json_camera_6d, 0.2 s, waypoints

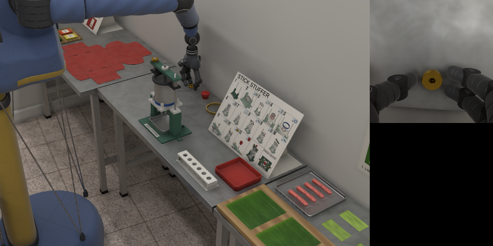R 35 -203 2659, 0 83 56, -56 -47 69, 40, tips 0 -32 176, 15 31 178, -15 30 178. Base. Camera 1330, 1 -83 -56
{"arm": {"position": [0.035, -0.203, 2.659], "rotation": [-0.831, 0.311, -0.461, -0.556, -0.469, 0.686], "gripper": 0.040, "thumb": [0.000, -0.032, 0.176], "index": [0.015, 0.031, 0.178], "middle": [-0.015, 0.030, 0.178]}, "base": [0.000, 0.000, 0.000]}

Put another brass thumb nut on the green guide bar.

{"arm": {"position": [0.035, -0.202, 2.659], "rotation": [-0.831, 0.313, -0.461, -0.557, -0.467, 0.687], "gripper": 0.032, "thumb": [0.000, -0.028, 0.176], "index": [0.015, 0.027, 0.178], "middle": [-0.015, 0.025, 0.178]}, "base": [0.000, 0.000, 0.000]}
